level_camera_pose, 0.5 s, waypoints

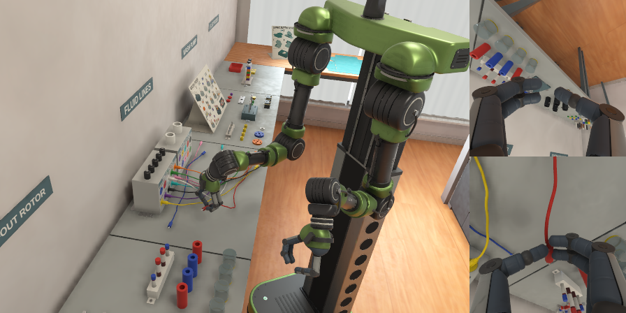R -43 953 1134, -4 99 -13, 75 -6 -66, 2, tips 0 -8 125, 12 10 130, -12 12 130. L 213 807 723, -46 88 -12, 51 15 -84, 17, tips 0 18 129, 12 -16 130, -12 -16 130. Base. Camera 1895, 4 53 85, 100 -7 0
R489738533496599487575494434002t500500500i500500500m500500500 L553702431454588488551515416017t500500500i500500500m500500500 B500500500

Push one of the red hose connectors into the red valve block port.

R466736556491599487511488401000t500518486i500482488m500480487 L553702431454588488551515416018
